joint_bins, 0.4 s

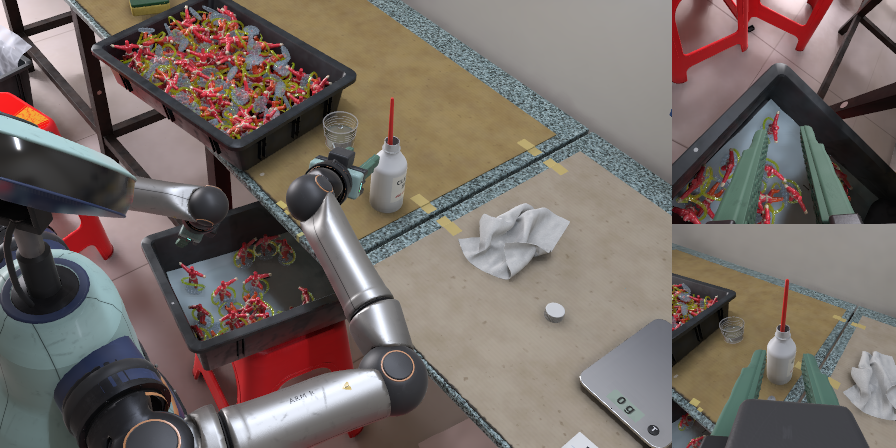R joints 89 16 -79 96 -143 59 -120, 590 82 958, 79 47 -40, 51 -86 -1, 34. L joints 39 49 -57 108 -149 115 173, 397 369 650, 4 58 -82, 76 51 40, 30. Torso joints 167. Camera -101 -715 1868, 44 55 -71, 80 -60 3

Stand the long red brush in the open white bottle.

done
